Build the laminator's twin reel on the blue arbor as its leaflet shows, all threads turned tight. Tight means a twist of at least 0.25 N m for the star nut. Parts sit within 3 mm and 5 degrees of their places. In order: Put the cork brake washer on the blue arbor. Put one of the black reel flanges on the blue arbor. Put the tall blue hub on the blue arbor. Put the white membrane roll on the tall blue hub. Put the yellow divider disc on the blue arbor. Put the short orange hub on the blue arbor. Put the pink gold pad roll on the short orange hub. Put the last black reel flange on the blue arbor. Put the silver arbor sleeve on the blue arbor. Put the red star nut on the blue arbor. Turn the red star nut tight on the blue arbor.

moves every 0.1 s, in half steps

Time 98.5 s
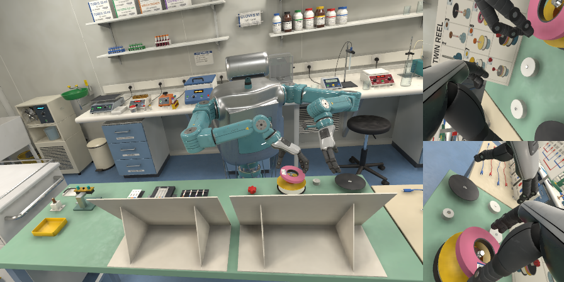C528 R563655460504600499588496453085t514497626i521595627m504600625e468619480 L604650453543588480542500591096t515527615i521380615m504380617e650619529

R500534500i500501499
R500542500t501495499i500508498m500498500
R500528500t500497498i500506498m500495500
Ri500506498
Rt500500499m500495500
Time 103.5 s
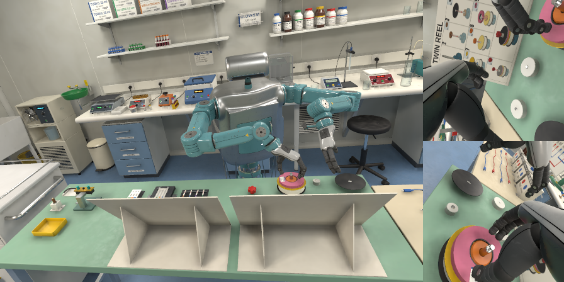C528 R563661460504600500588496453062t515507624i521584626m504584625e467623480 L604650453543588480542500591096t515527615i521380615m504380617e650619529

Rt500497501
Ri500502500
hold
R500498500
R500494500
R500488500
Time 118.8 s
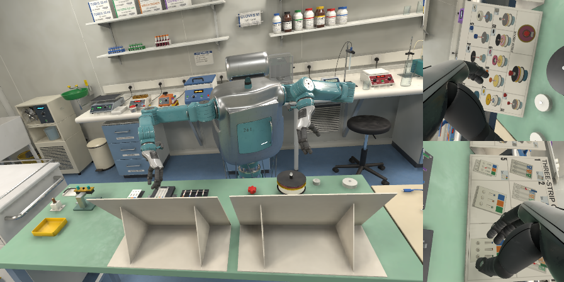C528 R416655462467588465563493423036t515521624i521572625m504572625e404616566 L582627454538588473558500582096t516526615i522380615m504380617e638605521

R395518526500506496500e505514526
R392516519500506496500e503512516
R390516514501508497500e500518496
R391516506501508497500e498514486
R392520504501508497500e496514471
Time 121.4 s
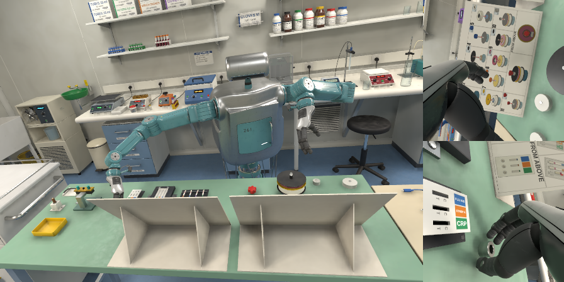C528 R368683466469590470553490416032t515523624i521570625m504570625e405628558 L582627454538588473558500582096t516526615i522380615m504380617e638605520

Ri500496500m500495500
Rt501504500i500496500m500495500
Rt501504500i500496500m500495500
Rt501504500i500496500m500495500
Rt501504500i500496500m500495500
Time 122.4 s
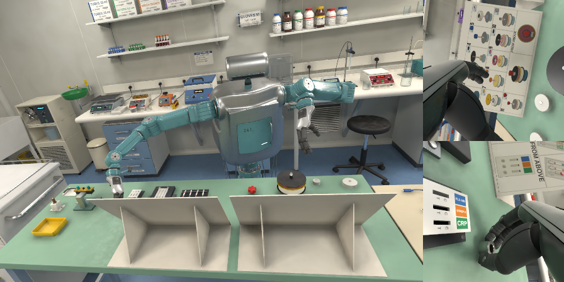C528 R368684466469590470553490416019t515529624i521564625m504562626e405628558 L582627454538588473558500582096t516526615i522380615m504380617e638605520

R500494500
R500482500t501506499i500495499
R500464500
R500444500m500497499
R500440500t500507498i499496499
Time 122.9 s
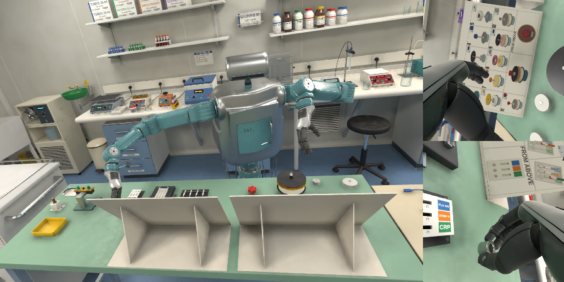C528 R368675466469590470553490416018t515529624i522563625m504561625e404625559 L582627454538588473558500582096t516526615i522380615m504380617e638605520

R500454500
R500474500
R500490500
hold
hold
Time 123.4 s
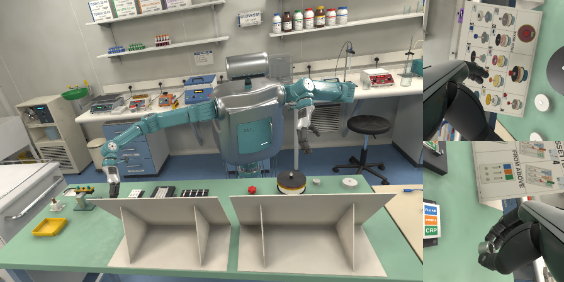C528 R368670466469590470553490416018t515529624i521563625m504561625e404624560 L582627454538588473558500582096t516526615i522380615m504380617e638605520

R517498499500496500500
R538496496500492500500
R568492495500488500500
R591490493502484499500
R607490493502480499500
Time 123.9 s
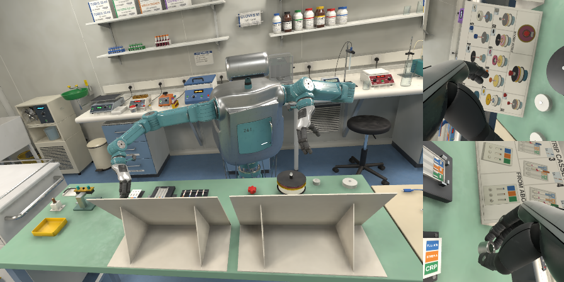C528 R384668465472590468561490421018t515529624i521563625m504561625e404622564 L582627454538588473558500582096t516526615i522380615m504380617e638605520

R610490491501478497500t499508498i500495499
R611490488501478497500t499507499i500496499e501498506
R610490486502478499500t499508498e499500494
R611488482502478499500t500507498
R609490478501478497500
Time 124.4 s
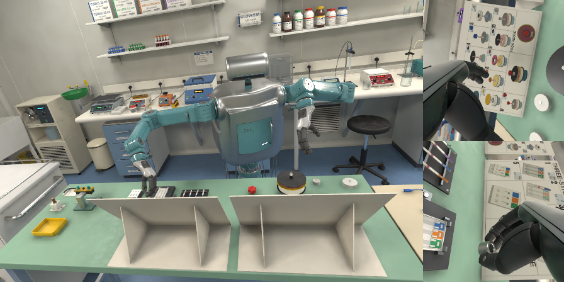C528 R410666463479591464574491433018t514530624i521563625m504562625e404621565 L582627454538588473558500582096t516526615i522380615m504380617e638605520

R607488475501480497500
R607490475502480499500
R609490469502480499500
R608490466502478499500
R607488468502480499500
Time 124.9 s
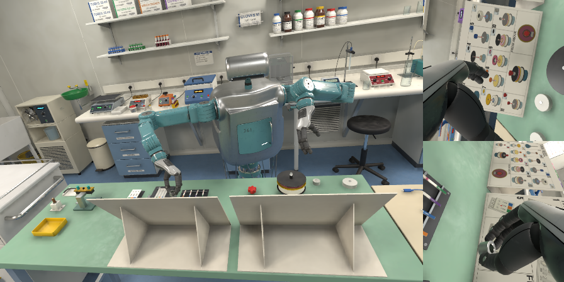C528 R442663454487592462586492450018t514529624i521563625m504562625e404618552 L582627454538588473558500582096t516526615i522380615m504380617e638605520

R607490470502480499500
R610490476501480497500
R610490480501480497500
R610490486502480499500
R610490491502480499500
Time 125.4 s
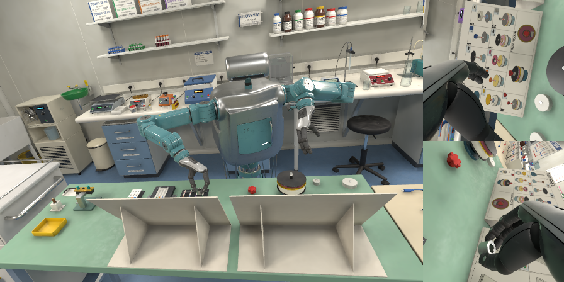C528 R471660450494593462594492465018t514529624i521563625m504562625e407617533 L582627454538588473558500582096t516526615i522380615m504380617e638605520

R610490495500482500500e527492424
R611490502500482500500e532486426
R613488505502482499500
R611490506502480499500
R611490506502480499500
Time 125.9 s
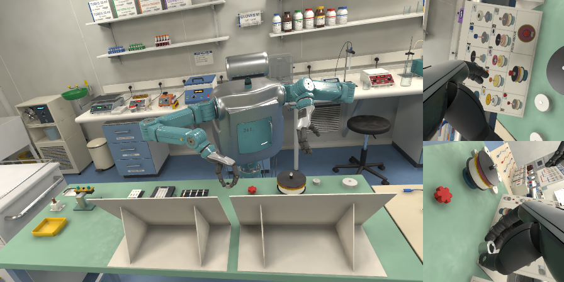C528 R498658450500593463598492480018t514529624i521563625m504562625e416614513 L582627454538588473558500582096t516526615i522380615m504380617e638605520

R611490511502480499500
R611490512500480500500e560484430
R611490512500480500500
R611488512502480499500
R610490515502480499500
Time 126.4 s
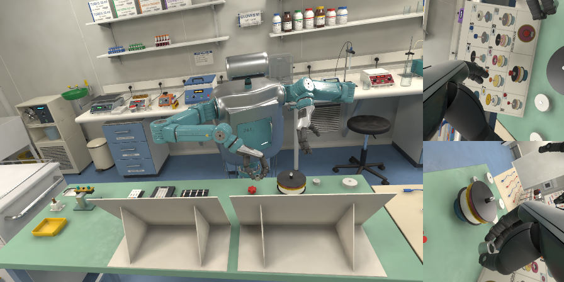C528 R530655454506594465600493500018t514529624i521563625m504562625e434611494 L582627454538588473558500582096t516526615i522380615m504380617e638605520

R610490518502480499500
R610488518500478500500e590486452
R608488519500478500500
R601490517502480499500
R574500512502484499500t501508498i500495498
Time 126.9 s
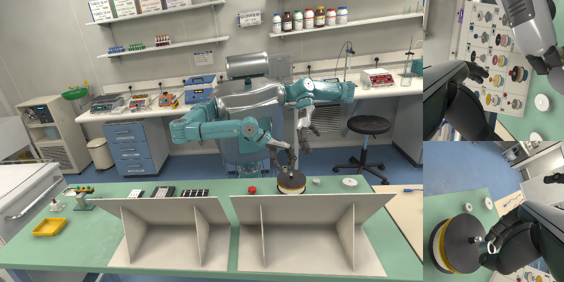C528 R558652459512594469598493518018t514530624i521563625m504562625e457609483 L582627454538588473558500582096t516526615i522380615m504380617e638605521

R543506507500490500500t501509498i500494498
R519506502t501508498i500495498
Rt501507499i499496499
R500500500
Rm500498500
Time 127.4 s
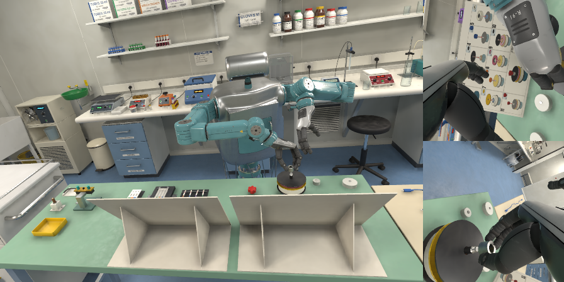C528 R562654460513594469598494521018t515529624i521563625m504561625e462610481 L582627454538588473558500582096t516526615i522380615m504380617e638605521

Rt500507498
R503502501
R505510502
R505516502
R503520501
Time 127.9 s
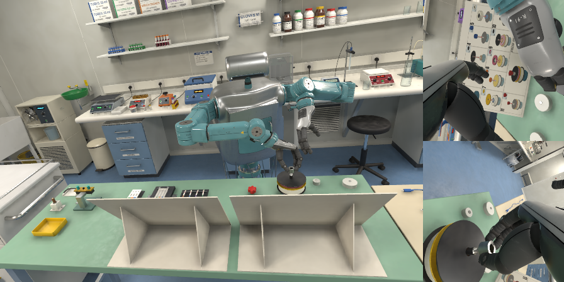C528 R563656460513594469598494521018t514530624i521563625m504562626e463610481 L582627454538588473558500582096t516526615i522380615m504380617e638605521

R500524500
R500526500
R500526500e502506499
R500526500
R500520500t500503499i500498499m500499499
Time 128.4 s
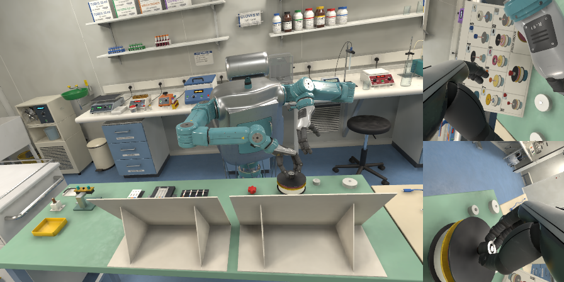C528 R563662460513594469598493521018t514529624i521563625m504562626e463613481 L582627454538588473558500582096t516526615i522380615m504380617e638605521

Rt500501500i500501500m500501500
Rt500499500
Rt500499500i500502500m500502500
Rt500498500i500502500m500503500
Rt500497500i500503500m500503500
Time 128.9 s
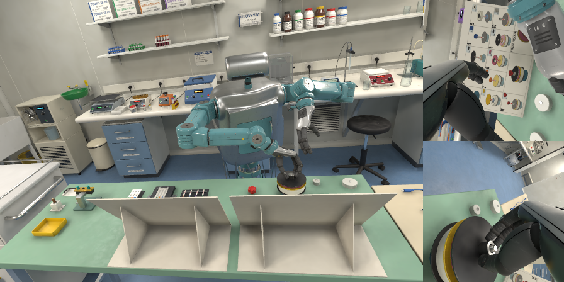C528 R563663460513594469598493521023t514527624i521566625m504564626e463614481 L582627454538588473558500582096t516526615i522380615m504380617e638605521

Rt501493500i500507500m500510500
Rt501495500m500508500
hold
hold
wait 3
R500498500
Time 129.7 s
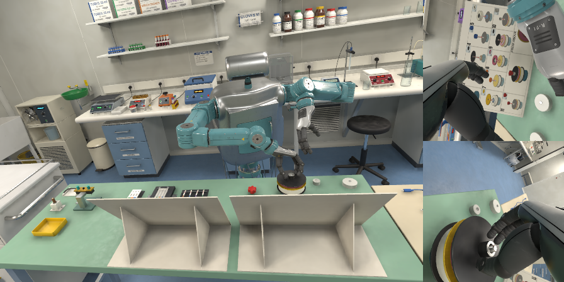C528 R563663460513594469598493521036t515522624i521572625m504573626e463614481 L582627454538588473558500582096t516526615i522380615m504380617e638605521

hold
hold
hold
R500488500
R500474500
R500454500
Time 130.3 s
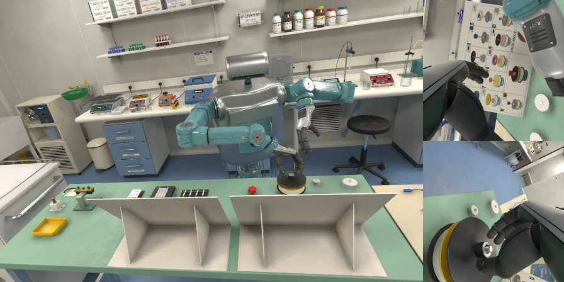C528 R563661460513594469598493521036t515522624i521572625m504573626e463612481 L582627454538588473558500582096t516526615i522380615m504380617e638605521

R500444500
R500450500
R500466500
R500482500
R500494500
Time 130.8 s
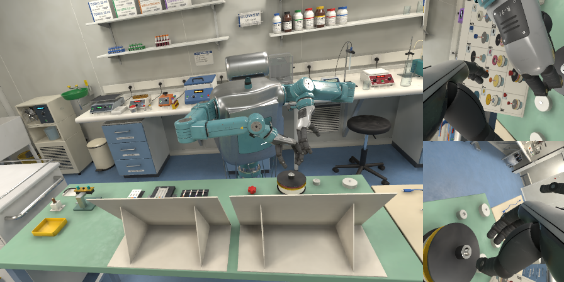C528 R563650460513594469598493521036t515522624i521572625m504573626e463608481 L582627454538588473558500582096t516526615i522380615m504380617e638605521

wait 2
Rt500499501i500502501m501499499
Rt500492501i499510502m501489493
Rt500480502i497521502m501475477
Rt500472499i495525499m501474462
Rt501474497i496523496m503483459
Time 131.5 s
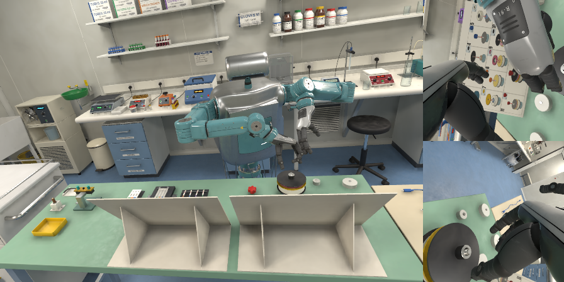C528 R563650460513594469598493521051t515504626i518592627m505549604e463608481 L582627454538588473558500582096t516526615i522380615m504380617e638605521

Rm502493474
Ri499507498m500500487
Rm500500495
hold
hold
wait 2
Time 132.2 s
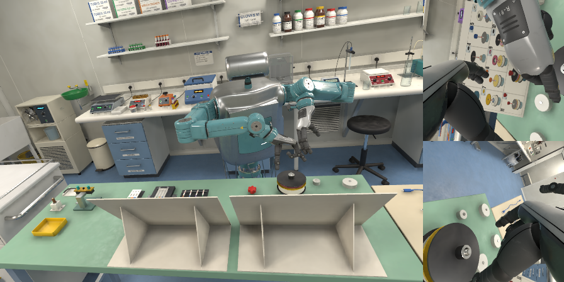C528 R563650460513594469598493521071t515488623i516605624m506544575e463608481 L582627454538588473558500582096t516526615i522380615m504380617e638605521

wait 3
R490504502503502501500t500510502i500490502 L511500499500496500500
R474508505505506502500t500515502i500485502e477494506 L526500499500494500500
R450514510511512504500t500516501i500484501 L547500498500490500500
R429518513518516505500t500512500i500488500 L567500498500486500500
R416524514520520506500t499510500i499489500 L578500497500482500500
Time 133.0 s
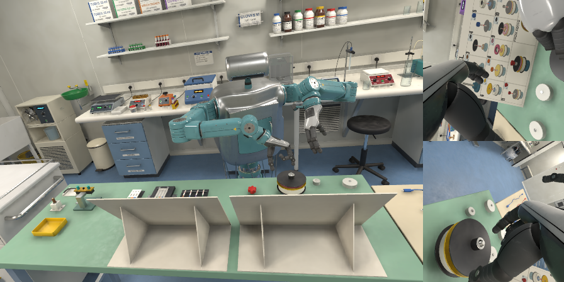C528 R553652462509596475599495513046t516505625i516588625m506544575e455608483 L591627454540588476552500586096t516526615i522380615m504380617e642606524

R410526515522522505500i499490500 L575500496500482500500e536498530
R409528518522522505500t500506500i500495500 L558500497500486500500
R410528520522522505500i500496500 L537500498500492500500
R416532519522520505500e437508540 L517500499
R426534516520518504500t500503500
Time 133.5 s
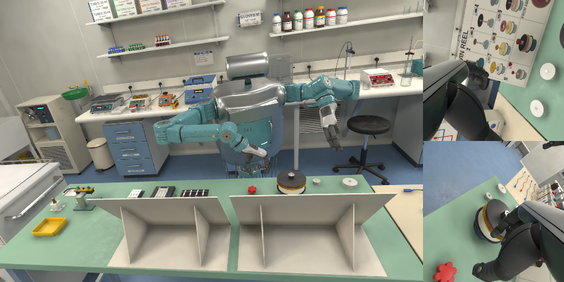C528 R531659467502600491600498494034t515513625i515579626m506544575e436611492 L604627453542588480543500590096t516526615i522380615m504380617e648606529

R454534510513512500500t500500499i500498500 L500500500
R482532504507506501500t500505499i501494499m500500498
R497518499503502501500t500500499i500499500m500500499
Rt500501500i500502500
R500500500m500500501
